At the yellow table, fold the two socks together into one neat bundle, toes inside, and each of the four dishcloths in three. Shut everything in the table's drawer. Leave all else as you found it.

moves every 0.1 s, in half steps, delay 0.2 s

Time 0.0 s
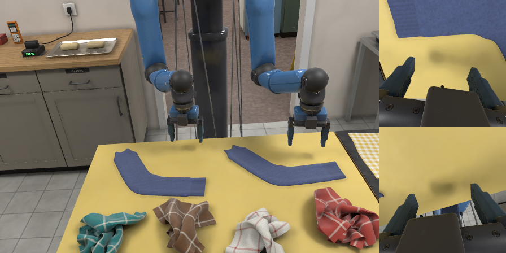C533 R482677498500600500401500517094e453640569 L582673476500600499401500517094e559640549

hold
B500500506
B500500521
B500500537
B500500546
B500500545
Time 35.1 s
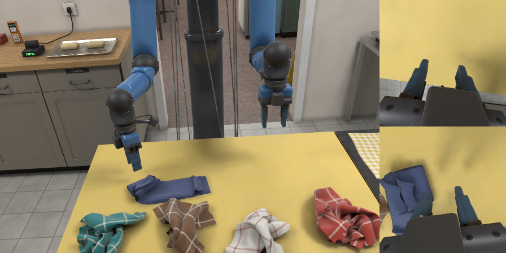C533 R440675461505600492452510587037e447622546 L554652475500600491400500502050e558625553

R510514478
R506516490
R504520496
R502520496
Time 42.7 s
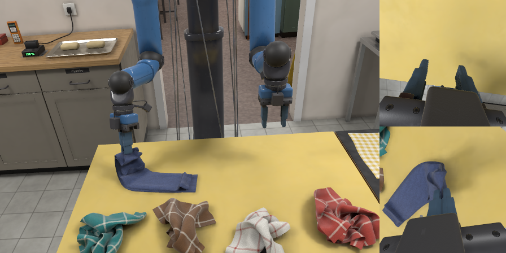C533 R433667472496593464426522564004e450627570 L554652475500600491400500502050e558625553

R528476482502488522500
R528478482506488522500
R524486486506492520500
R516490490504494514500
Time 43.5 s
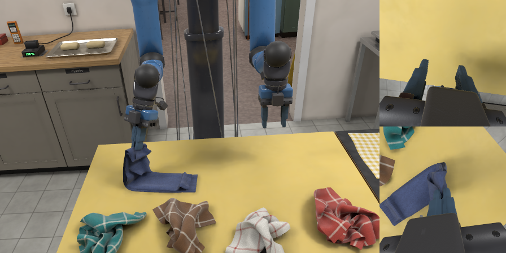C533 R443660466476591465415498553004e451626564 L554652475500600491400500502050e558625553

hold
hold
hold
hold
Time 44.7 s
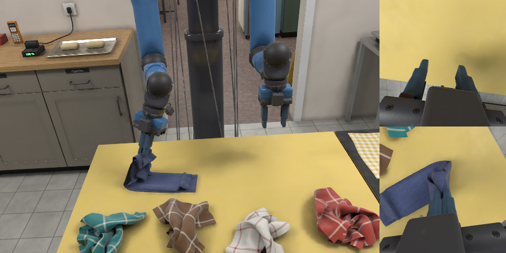C533 R449664461466591477412477541004e455624552 L554652475500600491400500502050e558625553

R520520486520488516500
R520522486520490518500
R518522488522492518500
R516522492522492516500
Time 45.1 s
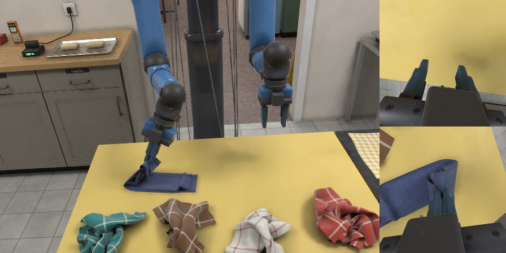C533 R453668458457589486412462530004e458622545 L554652475500600491400500502050e558625553

R512524494520492516500
R508526496518494516500
R506528498518496516500
R504528498518496516500
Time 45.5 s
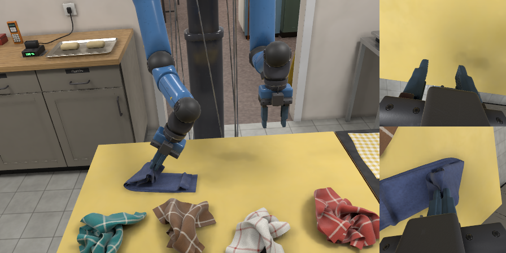C533 R456674456445583499418445517004e464616533 L554652475500600491400500502050e558625553

R502524498514498512500
R502516500508498508500
R500508502504498504500
R500502502
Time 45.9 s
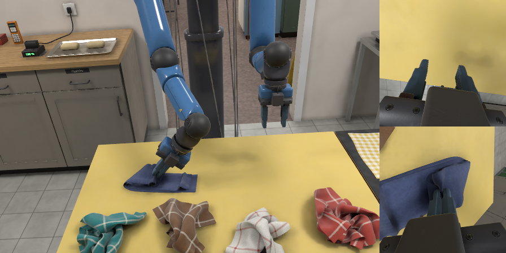C533 R457679456437577506423436509004e468610524 L554652475500600491400500502050e558625553

hold
hold
R506500498498508500500
R512500498496514500500
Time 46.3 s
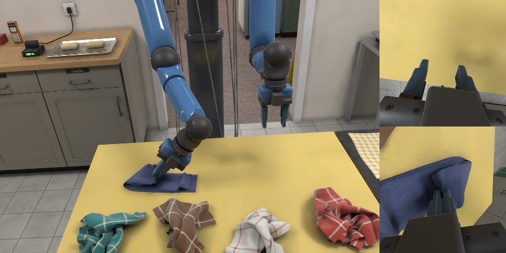C533 R457680456436577506424436508004e468610524 L554652475500600491400500502050e558625553

R516498496496514500500
R514500498498514500500
R508498498498508500500
hold
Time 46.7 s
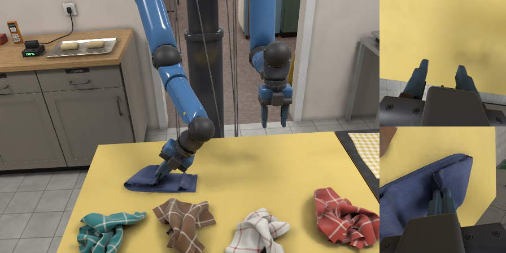C533 R459680456437577510425436517004e470607521 L554652475500600491400500502050e558625553

hold
hold
R500500500500500500510
R500500500500502500504
R502498500500502500510
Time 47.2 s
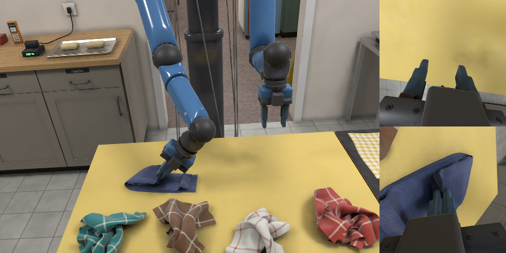C533 R460680455437577511425436519004e471606519 L554652475500600491400500502050e558625553

R502494500
R502492500500498500508
R502492502
R506488502500500498507
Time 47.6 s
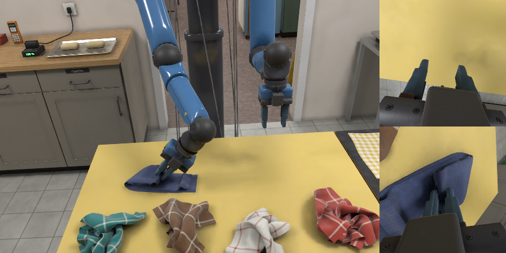C533 R460679455437577512425436519015e471606519 L554652475500600491400500502050e558625553

R512480500500498494500
R520474500498496488506
R528470500498494480500
R532472500498494476500
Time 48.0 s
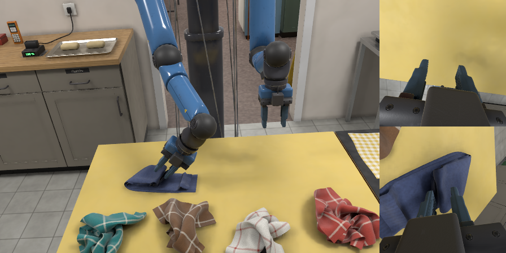C533 R462676455440579510423439518034e470608522 L554652475500600491400500502050e558625553

R528482502498494474500
R524488500498494474503
R522492498498496474500
R522496496498496472500
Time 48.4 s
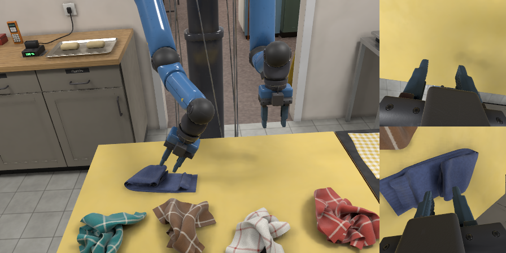C533 R468671455453588507413453516035e468611526 L554652475500600491400500502050e558625553

R522496496496496470500
R520496496496496470500
R518498496498496470500
R516498494498496472503
